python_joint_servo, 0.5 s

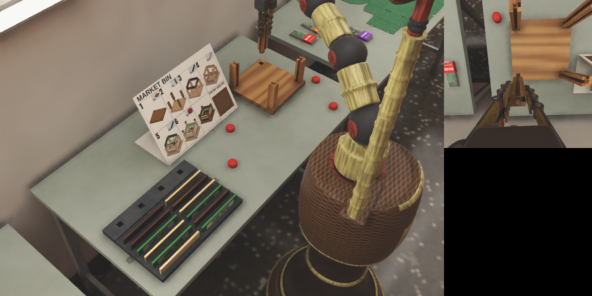R joints 40 55 11 43 0 71 148, 651 -526 1021, -1 1 -100, 15 99 0, 29. Torso joints 290. Base. Camera -118 1140 2306, 34 -57 -75, -86 -50 0
arm.servo_j([0.704, 0.962, 0.196, 0.748, -0.001, 1.239, 2.591])
arm.gripper.move(0.029)
torso.move(0.290)
base.move(0.000, 0.000, 0.000)

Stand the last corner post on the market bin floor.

arm.servo_j([0.703, 0.992, 0.228, 0.758, -0.001, 1.164, 2.592])
arm.gripper.move(0.018)
